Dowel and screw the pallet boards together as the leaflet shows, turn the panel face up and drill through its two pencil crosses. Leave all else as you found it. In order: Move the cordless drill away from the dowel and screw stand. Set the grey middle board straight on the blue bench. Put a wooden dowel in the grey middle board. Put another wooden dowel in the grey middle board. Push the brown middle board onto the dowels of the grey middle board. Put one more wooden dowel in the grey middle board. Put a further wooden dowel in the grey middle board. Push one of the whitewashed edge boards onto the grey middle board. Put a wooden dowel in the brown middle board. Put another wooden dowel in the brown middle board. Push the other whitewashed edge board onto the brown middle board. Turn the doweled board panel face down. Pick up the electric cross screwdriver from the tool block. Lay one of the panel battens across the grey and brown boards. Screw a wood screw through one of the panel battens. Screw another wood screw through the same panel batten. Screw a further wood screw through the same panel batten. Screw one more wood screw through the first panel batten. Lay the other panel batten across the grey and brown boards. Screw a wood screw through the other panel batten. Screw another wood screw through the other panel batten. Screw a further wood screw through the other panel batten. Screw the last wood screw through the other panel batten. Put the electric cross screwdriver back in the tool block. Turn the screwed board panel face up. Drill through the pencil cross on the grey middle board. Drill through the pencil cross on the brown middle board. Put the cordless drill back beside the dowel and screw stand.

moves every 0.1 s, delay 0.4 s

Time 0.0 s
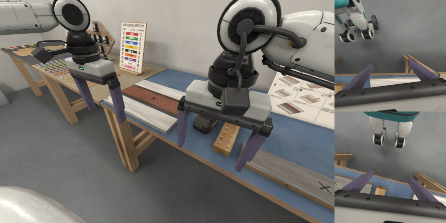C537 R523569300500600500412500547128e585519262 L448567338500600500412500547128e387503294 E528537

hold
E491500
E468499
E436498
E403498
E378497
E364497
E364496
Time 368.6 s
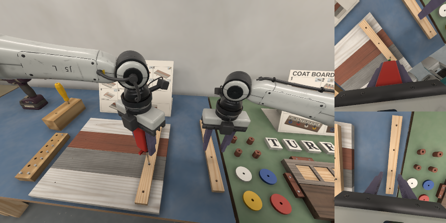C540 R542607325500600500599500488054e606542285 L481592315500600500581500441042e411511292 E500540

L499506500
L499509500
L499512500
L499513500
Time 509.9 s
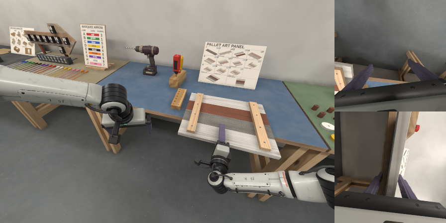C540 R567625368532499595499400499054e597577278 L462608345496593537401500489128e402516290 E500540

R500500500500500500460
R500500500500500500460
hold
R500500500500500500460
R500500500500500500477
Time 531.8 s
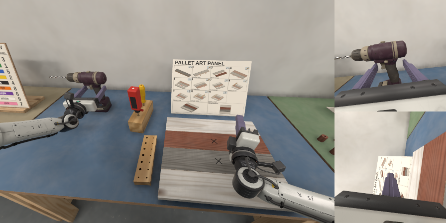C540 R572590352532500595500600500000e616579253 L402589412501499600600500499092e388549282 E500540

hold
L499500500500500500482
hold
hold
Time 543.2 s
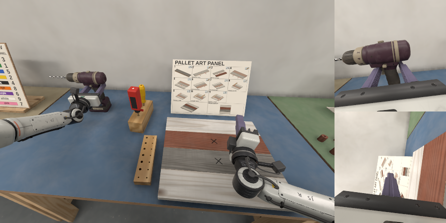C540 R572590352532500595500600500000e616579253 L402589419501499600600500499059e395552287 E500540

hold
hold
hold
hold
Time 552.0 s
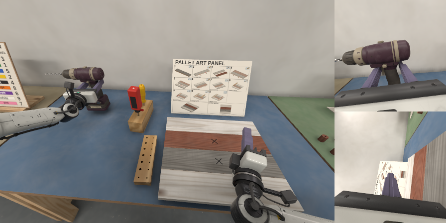C540 R572590333541499591502600501000e617583246 L403582414500502600600498500059e386544281 E500540

Re500500500 L531481458499506493500e485494476
R501500499 L534479459500506493500e488495478
L537480460500506492500e491497482
L538480462499505491500e494498487
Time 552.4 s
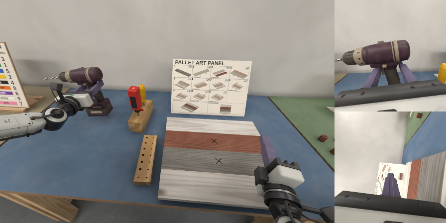C540 R583590324532501595500600499000e629567236 L414575394508505600599487492059e374537268 E500540

L541480465499505490500e497497493
L545481468499505489500e500496501
L548482472498505488500e504496509
Re500499501 L551481476498505487500e509498518
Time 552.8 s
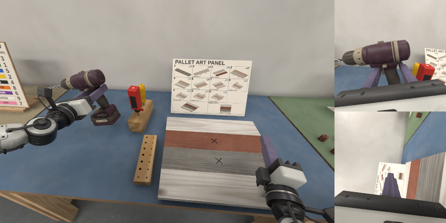C540 R583589324532501595500600499000e629567235 L425571377516508598596475487059e368535258 E500540

L553482480498504486500e514498526
L554483483498504486500e520497532
L554484487498504486500
L554486490497504485500
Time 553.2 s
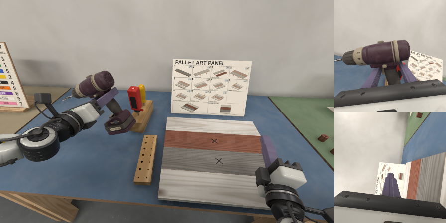C540 R583590324532501595500600499000e629567235 L445567360524511596588455483059e369534259 E500540

L555486492496503485500
L554485493496503485500e538504534
L554485494497503484500e540506531
Re500500500 L553485495497503484500e541509528
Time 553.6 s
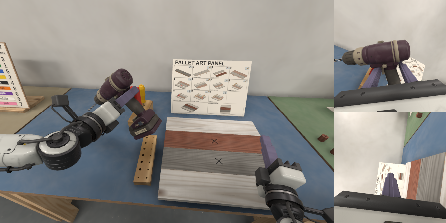C540 R583590324532501595500600499000e629567236 L468563353530510595574435483059e377535272 E500540

L554485494497503484500e541511524
L553484492497503484500e542511520
L553484490496504484500e543511516
L552483487496504483500e544511513
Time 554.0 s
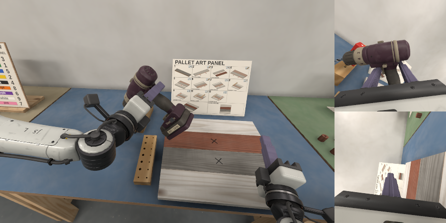C540 R583590324532501595500600499000e629567236 L492559350536509593556418487059e394537288 E500540

L551483483495504483500e543511510
L549481480495505484500e542510506
L548481477496505484500e542511503
L544482477496505485500e538510501
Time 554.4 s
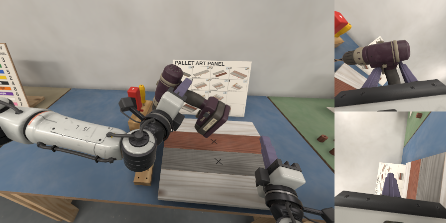C540 R583590324532501595500600499000e629567236 L515555348541506591534406491059e414544297 E500540

L527487484497504490500e522505500
Le505500500
hold
L499494500501500499500
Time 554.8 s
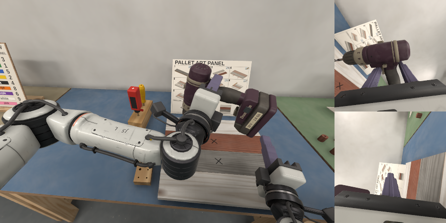C540 R583590324532501595500600499000e629567236 L537549340547502588510401497059e433549300 E500540

hold
L500495498500500498500
L499495499500500497500
hold
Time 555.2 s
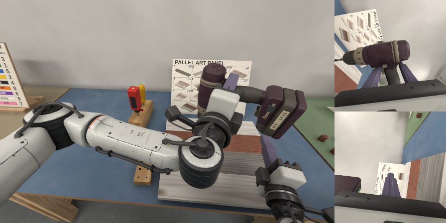C540 R583590324532501595500600499000e629567236 L544547336550501587503400500059e439550300 E500540

hold
R500499498
hold
L499495499
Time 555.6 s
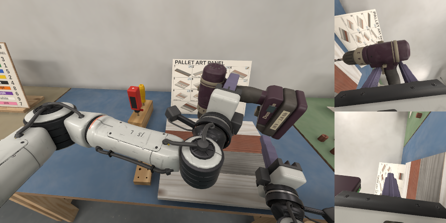C540 R583590324532501595500600499000e629567236 L544547336550501587502400500059e439550300 E500540

L499495499500500498500
hold
hold
B499500498
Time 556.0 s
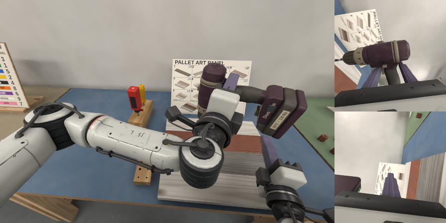C540 R583590324532501595500600499000e629567236 L544547336550501587502400500059e439550300 E500540

B494500487
B488500470
R501498498501500500500 L502494496 B482501455
B480501450
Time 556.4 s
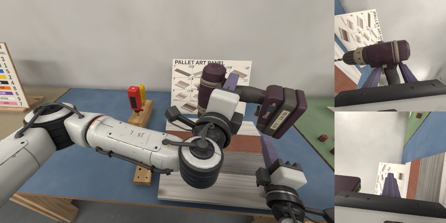C540 R583590324532501595500600499000e629567236 L544547336550501587502400500059e439550300 E500540

R500499498 B482501456
B489500472
hold
R498500502 L497496502
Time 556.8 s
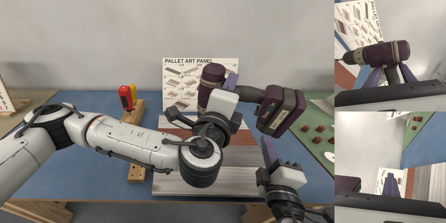C540 R583590324532500595500600500000e629566235 L544547336550501587502400500059e439550300 E500540

hold
hold
R500499498
hold
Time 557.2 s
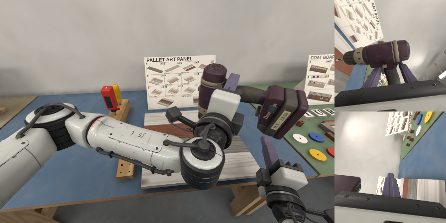C540 R583590324532500595500600500000e629566236 L545547336550501587502400500059e440550301 E500540

hold
hold
L500497499
hold
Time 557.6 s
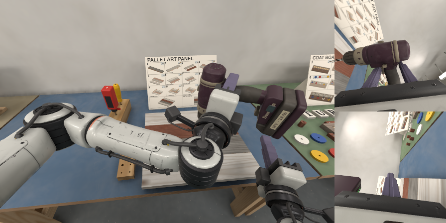C540 R583590324532500595500600500000e629567236 L544547336550501587502400500059e439550300 E500540

hold
hold
hold
hold
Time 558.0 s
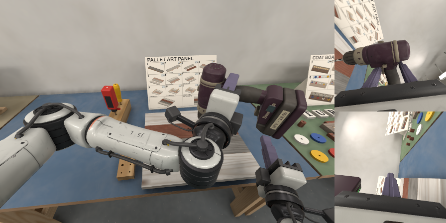C540 R583590324532500595500600500000e629567236 L544547336550501587502400500059e439550300 E500540

hold
hold
hold
L499495499
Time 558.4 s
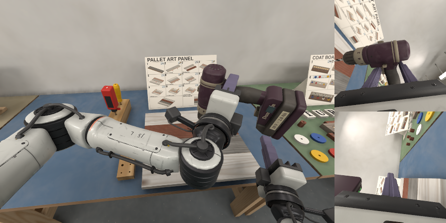C540 R583590324532500595500600500000e629567236 L544547336550501587502400500059e439550300 E500540

hold
hold
hold
hold
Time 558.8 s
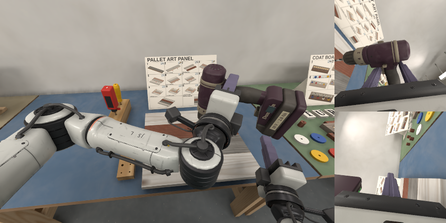C540 R583590324532500595500600500000e629567236 L544547336550501587502400500059e439550300 E500540

hold
hold
hold
hold
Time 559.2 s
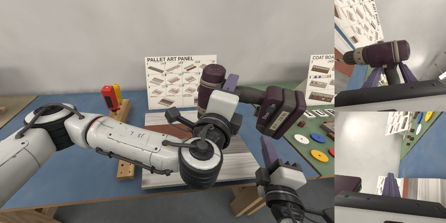C540 R583590324532500595500600500000e629567236 L544547336550501587502400500059e439550300 E500540

hold
hold
hold
hold
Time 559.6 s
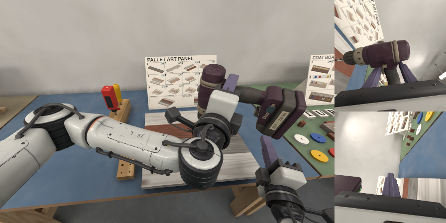C540 R583590324532500595500600500000e629567236 L544547336550501587502400500059e439550300 E500540

hold
hold
hold
hold
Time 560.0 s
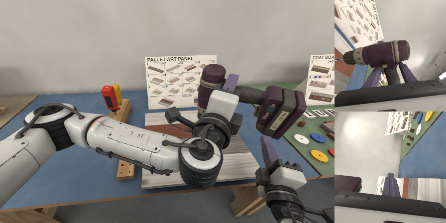C540 R583590324532500595500600500000e629567236 L544547336550501587502400500059e439550300 E500540

hold
hold
hold
hold
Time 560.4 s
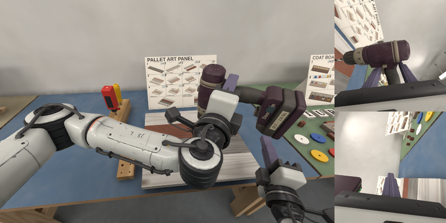C540 R583590324532500595500600500000e629567236 L544547336550501587502400500059e439550300 E500540

hold
hold
hold
hold
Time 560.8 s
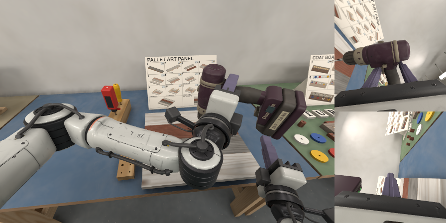C540 R583590324532500595500600500000e629567236 L544547336550501587502400500059e439550300 E500540

hold
hold
hold
hold
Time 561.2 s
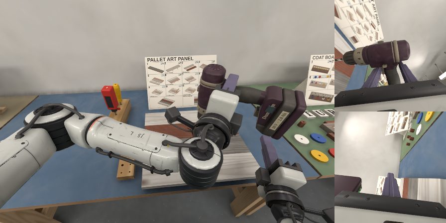C540 R583590324532500595500600500000e629567236 L544547336550501587502400500059e439550300 E500540

hold
hold
hold
hold
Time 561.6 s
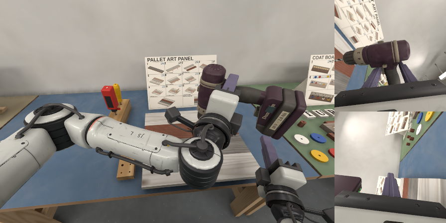C540 R583590324532500595500600500000e629567236 L544547336550501587502400500059e439550300 E500540

hold
hold
hold
hold
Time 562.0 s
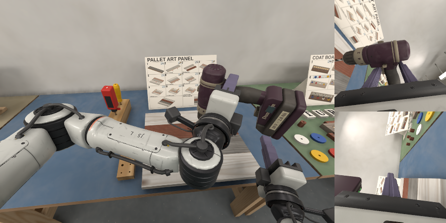C540 R583590324532500595500600500000e629567236 L544547336550501587502400500059e439550300 E500540

hold
hold
hold
hold
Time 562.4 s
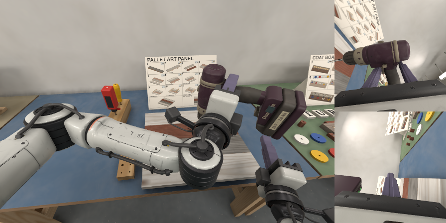C540 R583590324532500595500600500000e629567236 L544547336550501587502400500059e439550300 E500540

hold
hold
hold
hold
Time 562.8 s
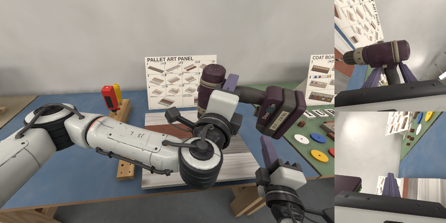C540 R583590324532500595500600500000e629567236 L544547336550501587502400500059e439550300 E500540

hold
hold
hold
hold
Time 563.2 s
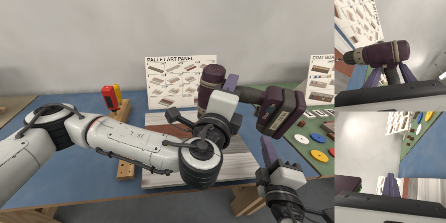C540 R583590324532500595500600500000e629567236 L544547336550501587502400500059e439550300 E500540

hold
hold
R517500515503501507500
R534501530507502514500
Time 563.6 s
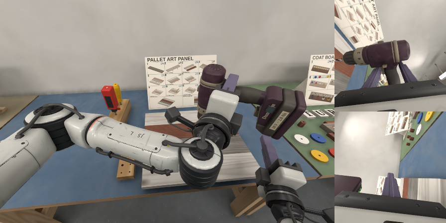C540 R583590324532500595500600500000e629567236 L544547336550501587502400500059e439550300 E500540

R540501535508502516500
R539502535507502517500
R539501536506501517500 L500496498
R539501536506500517500 L500498498501500498500
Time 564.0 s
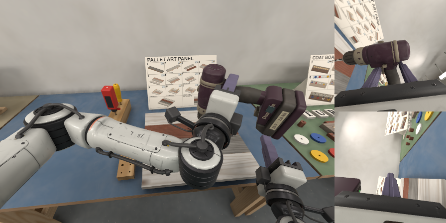C540 R583590325532500595499600500000e629565236 L544547336550501587502400500059e439550300 E500540

R538501536506500518500 L501503498
R536502536505500518500 L500508499
R533501536503499518500 L499510499
R531501536502499519500 L499509499
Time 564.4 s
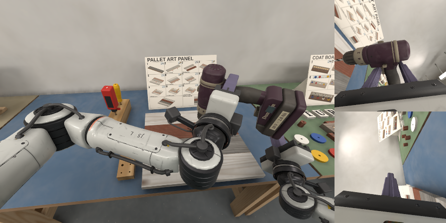C540 R603591343536498593472595513000e631560236 L544547336550501587502400500059e439550300 E500540

R529500535502499519500 L500504499
R526500535501499519500e496502514
R522499534500498519500e496500516
R517499533498498519500
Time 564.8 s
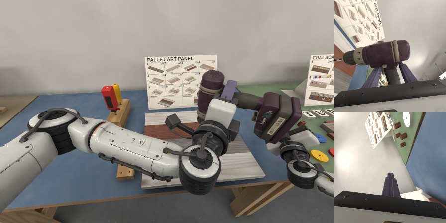C540 R619592359536500593447583520000e631560238 L544552336550500587502400499059e439554300 E500540

R513498531497499518500
R508498529495499518500
R502498525494499518500
R496496522493499517500
